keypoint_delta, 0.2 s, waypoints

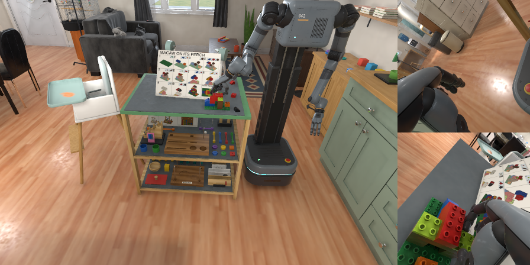R 149 647 1306, 11 99 2, -97 10 24, 15, tips 16 24 107, 26 67 108, 6 45 65, -13 42 58. L 904 985 1412, 14 97 -20, 53 9 84, 96, tips 17 13 122, 29 -106 123, 6 -107 125, -18 -107 121. Base. Camera 1520, 1 59 81, 100 -2 0

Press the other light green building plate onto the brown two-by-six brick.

R501502500503499499494500501t500496501i500503500m500500500r500500500 L500500501500501498499500499i500500500m500500500 B500500500
